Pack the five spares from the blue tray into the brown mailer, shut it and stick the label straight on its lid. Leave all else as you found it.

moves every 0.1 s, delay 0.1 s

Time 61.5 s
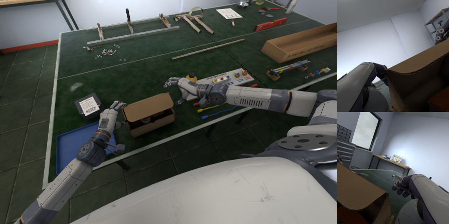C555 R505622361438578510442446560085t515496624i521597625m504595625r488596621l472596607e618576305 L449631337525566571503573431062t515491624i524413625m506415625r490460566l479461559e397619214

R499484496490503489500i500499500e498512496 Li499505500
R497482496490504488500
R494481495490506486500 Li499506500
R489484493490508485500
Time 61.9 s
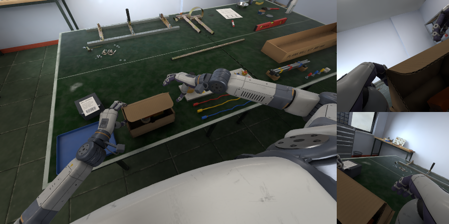C555 R504616359451587500438465570083t515497624i521596625m504595625r488596621l472597606e617579304 L448631337525566571503572431062t515492624i524413625m506415625r490460566l479461559e396619214

R485487492491509484500 Li500506501
R479493491492509484500
R474498490492510484500 Li500507501
R470503488492510484500
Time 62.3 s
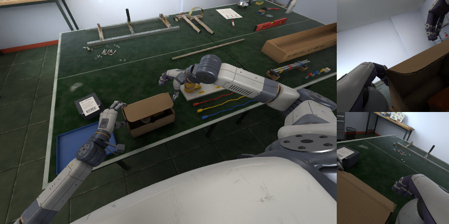C555 R498612356470595494442487581083t515497624i521595625m504595625r488596621l472597606e607584312 L448631337525566571504572431062t515492624i524414626m506415625r490460566l479461559e396619214

R467506488491510485500
R464510488489509486500 Li499507500
R463512489488508486500
R465512490488505488500e446499522 Lt501499500
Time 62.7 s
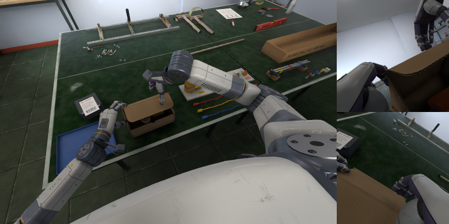C555 R485614350488598483453509588083t515497624i521595625m504595625r488596621l472597606e585592324 L449631337525566571504573431062t515492624i524415626m506415625r490460566l479461559e397619214

R471511492489503491500e458496515 Li499507499
R484506495
R495502498498500498500
hold
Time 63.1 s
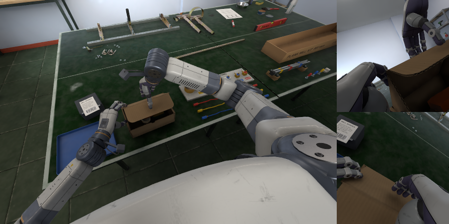C555 R476618347498596472459525588083t515497624i521595625m504595625r488596621l472597606e567592330 L449631337525566571504573431061t515492624i524416625m506415625r490460566l479461559e397619214

R500500499500500500500 Lt500499501
hold
Rt500503500i500498500m500498500r500498500l500501499 Li500505500
R501505497502500501500t500507500i500494500m500495500r500494500l500498501
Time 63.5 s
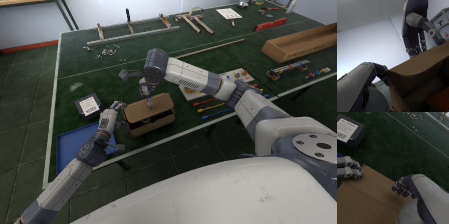C555 R476618347498596472459525588083t515498624i521595625m504595625r488596621l472597606e567592330 L449631337525566571503572431061t515492625i523416625m506415625r490460566l479461559e397619214

R503513492506499503500t500507500m500495500 Lt500497500i500506500m500502500
R504518490511499506500t500507500i500494500m500495500r500494500l500492503 Lt500498500i500504500
R504516491515499508500t500503500i500499500m500499500r500494500 Lt500500499i500501500m500499500
R503512493518500508500t500508500i500496500m500498500r499494500l500493502 Lt500502499i500495500m500497500
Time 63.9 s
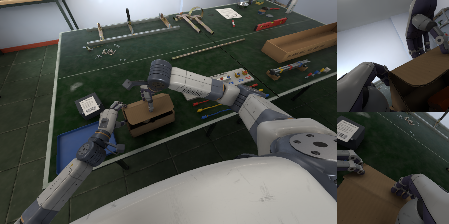C555 R477623345493598482457513589070t515505624i521589625m504590625r488589621l472592608e571594328 L449631337525566571503572431057t515490625i524419625m506417625r490460566l479461559e397619214

R502511496518500508500t500508500 Lt500503499i500494500
R501510498519500509500t500509500i500495500m500497500r500497500l500496500 Lm500498500
R501510499519500509500t500508500i500496500m500496500l500496500
R501510499519500509500t500507500i500496500m500496500l500496500
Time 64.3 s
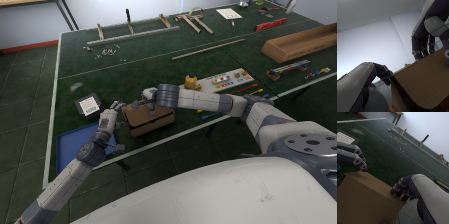C555 R477626344481598507457485589060t515512624i521585625m504588625r487584621l473585609e579599322 L449631337525566571504572431064t515493624i524414625m506414625r490460566l479461559e397619214

R500509500519500510500t500506500i500496500m500496500l500497500e515512482
R500511500519500509500t500506500i500496500m500496500r500499500l500496500e514513481 L495496499
R502514498518501508500i500497500e513514479 L487491495t500497500i500502500m500501500
R503519494516501507500i500498500 L480492495500497501500t500486500i500512500m500512500
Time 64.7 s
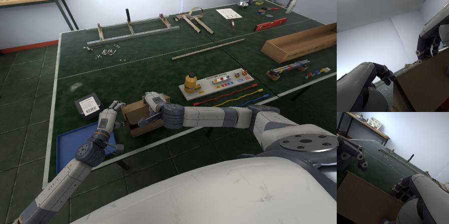C555 R477629344469590531460458582050t516517624i521580625m504583625r488583621l473581609e585604315 L447630337525566571503572431064t515493624i524414625m506414625r490460566l479461559e396618214

R504522492514500507500 L479499499500493502500i500512500
R504519493506500503500t500501500i500499500 L477507503500488503500t500488500i500512500m500512500
R504513494495500498500t500499500i500499500 L474512506500484504500t500490500i500512500m500512500e516513494
R503509494487500494500t500498500i500501500m500502500r500503500l500503500 L471515508500482505500t500492500i500505500m500505500
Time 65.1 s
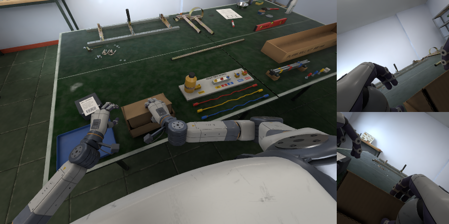C555 R478636341463583543464445575050t515517624i521581625m504583625r488583621l473580609e589610306 L438630336514567573509573432038t515479624i524427625m506426625r490460566l479461559e395618211

R503510493485500492500t500501500i500499500m500499500r500501500l500502500 L470516508500482505500t500498500i500505500m500505500
R504514492487500493500t500498500i500501500m500501500r500503500l500503500 L471516508500482504500t500498500i500503500m500503500
R503516494491500496500t500494500i500504500m500503500r500505500l500504500 L471515507500482504500i500502500m500502500
R502518496495500498500t500489500i500509500m500506500l500509499 L471515507500481505500t501491498i499504499m500505498r500500498l500500499e524513506
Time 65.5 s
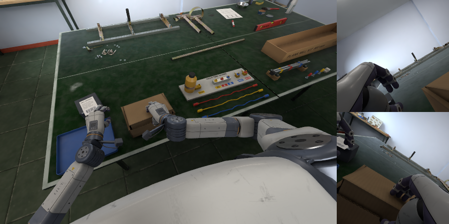C555 R480640338471592527460463584055t515516624i521583625m504588625r488585621l473583609e588608308 L425636339492567574521573436026t515474624i524434625m506433626r490460566l479461559e404624210

R501518498i500507500m500506500l500508499 L470515508499481505500t500497499i500502499m500502499r500500499l500501500
R500514500t500493500i500503500m500505500 L471515509499482505500t501491498i499506499m500506498r500500498l500500499
L471515509500482505500t500499500i500501500m500500501r500500501l501500501
R500494501 L473514508500483504500t501492498i500503499m500503499r500500498l501499498
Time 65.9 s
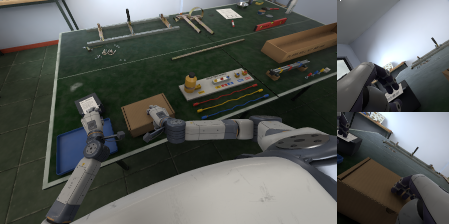C555 R481646337472593525459465584072t515505624i521590625m504594625r488589621l473592608e588610307 L411643342466566567533575443013t516466623i523438624m506438624r490460565l479461559e415629215

R500480501t500503500i500499500r500498500l500499501e500492509 L475513507500485504500t499505502i501496501m500496501r500500501l500500501
R500471506500497502500t500514500i500488500m500488500r500487500l500486501 L482509505500489503500m500497501
R502472513500492504500l500487501 Lt499507502
R504480521501488506500t500512500i500488500m500488500r500488500l500490500
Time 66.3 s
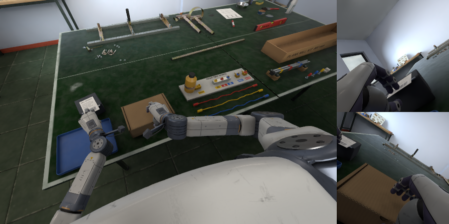C555 R481639338470592524457465583060t515512624i521583626m504589625r488583621l473583610e589607309 L403647344454564561539577449020t515470624i524435625m506435625r490460565l478461559e420631219

R505487526501485508500t500508500i500495500m500488500r500495500
R505494528501483508500t500501500i500495500m500488500r500495500l500497500
R505496530501483509500t500501500i500495500m500495500l500497500 L500501501
R505497530501484509500t500501500m500496500l500497500
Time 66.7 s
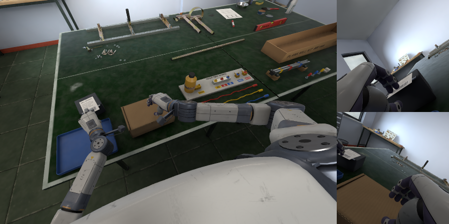C555 R482634348457589517445459572039t515520624i521574625m504574625r488573621l473577610e598596312 L403647344454564561539577449022t515471624i524435625m506435625r490460566l478461559e420631219

R505497529501484509500t500505500m499500500l500498500
R504496529501483509500t500502500m500498500
R504496529501483509500t500507499i500496499m500498500
R504496530501483509500t500499500i501500500m500499500
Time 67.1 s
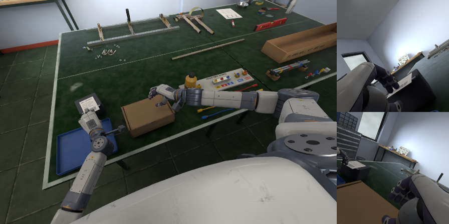C555 R483632360444582507435451558034t515523624i521571625m504572625r488572621l473575609e602586316 L403647344454564561539577449022t515471624i524435625m506435625r490460566l478461559e420631220

R504496529501484509500i500501500
R504495530501484509500
R504496529501483509500
R503497521501487507500
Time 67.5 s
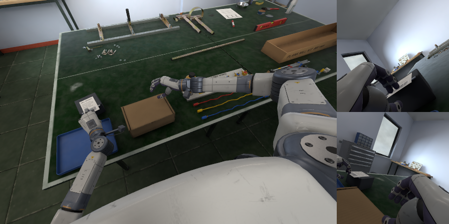C555 R484630371434575494430442542034t515523624i521571625m504572625r488572621l473574610e596574326 L403647344454564561539577449022t515471624i524435625m506435625r490460566l478461559e421631220

R502499510500493503500
hold
L500499499
hold
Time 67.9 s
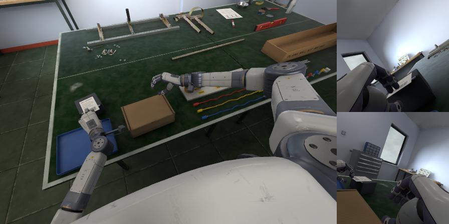C555 R485630375431572488429438535034t515522624i521571625m504572625r488572621l473574610e590573330 L403647344454564561539577449022t515471624i524435625m506435625r490460566l478461559e421631220

L499500502t500498500i500501500m500501500
L495500509t501494499i499503499m500503499r500500499l501500499
L492500515500499500500t500499500i500501500m500501500r500500501l501500500
L490500517t500496499i500502499m500502499r499500500
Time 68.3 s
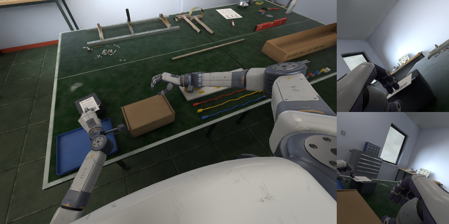C555 R485630375431572488429438535034t515522624i521571625m504572625r488572621l473574610e590573330 L402647346454564561539577449017t515468624i523436625m506436625r490460565l479461559e420631221

L490500515t500497500i500503500m500504500r500500501
L493500510
L497500505t500498501m500504501
L499500502t500498501i500503501m500504501
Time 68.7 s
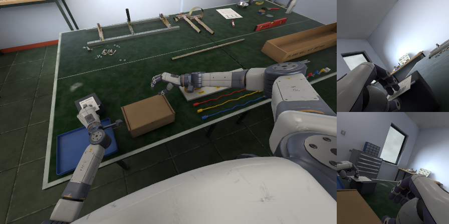C555 R485630375431572488429439535034t515522624i521571625m504572625r488572621l473574610e590573330 L398647351453564561539577449011t515465624i523439625m506440625r490460566l479461559e420630226

Lt500497500i500503500m500504500
Lt500495500i500504500m500506500
Lt500494500i500505500m500501500
Lm500501499
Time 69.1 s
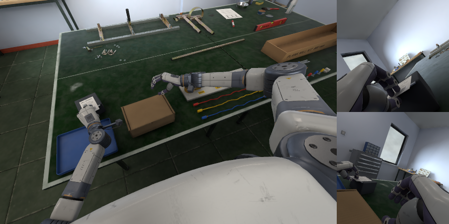C555 R485630375431572488429438535034t515522624i521571625m504572625r488572621l473574610e590573330 L398647352453564561539577449006t515464625i523443625m506443626r490460566l479461559e420630227

L501495499t500499499i500505500
L501484498t500494498i500502499m500505498e494499497
L503475496t500491497i499504498m500506498r500500498l500500498
L505470493t501487496i499504498m500507498r500500497
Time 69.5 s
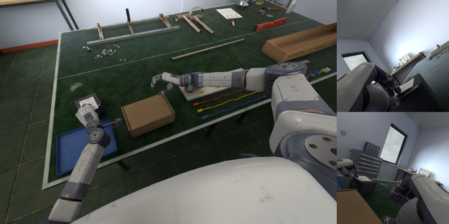C555 R485630375431572488429439535034t515522624i521571625m504572625r488572621l473574610e590573329 L398643351453564561539577449000t515460624i524446625m506445625r490460566l479461559e419630226

L507467491i499504498l500500497
L508464489i499505498m499505498r500500497
L511462488r500500497l501499497e494498496
L515461488500501500500m499506497
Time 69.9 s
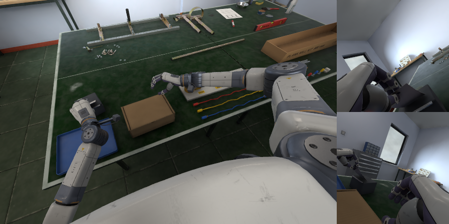C555 R485630375431572488429438535034t515522624i521571625m504572625r488572621l473574610e590573330 L402627346453564561539576449000t515457624i524446625m506446625r490460562l479461556e417629224

L525465491500502500500r500500497l501499498
L536472495500503500500r500500497l500500498
L547481501500503500500
L554489505500504500500r499499497l500500498e524505514
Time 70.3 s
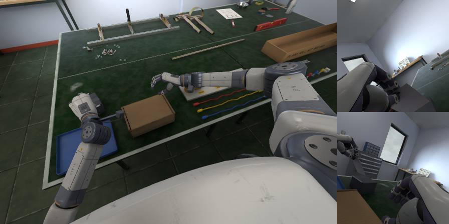C555 R485630375431572488429438535034t515522624i521571625m504572625r488572621l473574610e590573330 L413616344455565562538576448000t515458624i524446625m506447625r491460559l479460553e419630225

L558495507500505500500e516501518
L558496508500506500500e503496524
L558497508500505500500r500499499l500499499e505495527
L558497508500505500500e517498524
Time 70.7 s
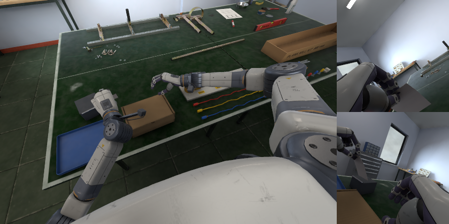C555 R485630375431572488429439535034t515522624i521571625m504572625r488572621l473574610e590573330 L439613348460564565534577445000t515458624i524446625m506447625r490459557l479459552e426630235

L558499507500505500500e528501519
L557500507500505500500r500498499
R500500500 L551504507500505500500
L540508506500504500500
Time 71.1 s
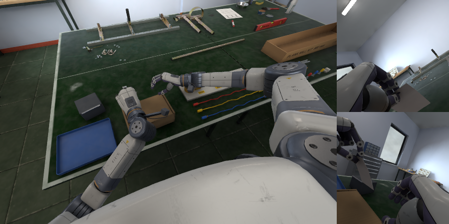C555 R485630375431572488429438535034t515522624i521571625m504572625r488572621l473574610e590573330 L460613351464564567530577443000t515458624i524446625m506447625r490458556l478459551e434630241

L531512504500503500500
L527514503500502500500e510498507
L519512502e502497508
hold
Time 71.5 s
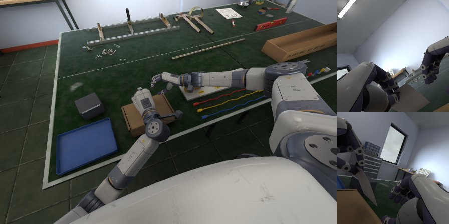C555 R485630375431572488429438535034t515522624i521571625m504572625r488572621l473574610e590573330 L473618352466564569528577442000t515458624i524446625m506447625r490457556l478459551e442630244

L501501501
L500500500
hold
hold
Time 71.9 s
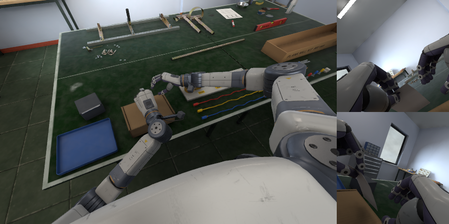C555 R485630375431572488429438535034t515522624i521571625m504572625r488572621l473574610e590573330 L473619353466564569528577442000t515458624i524446625m506447625r490457556l478459551e442630245

hold
hold
L501500500
hold
hold
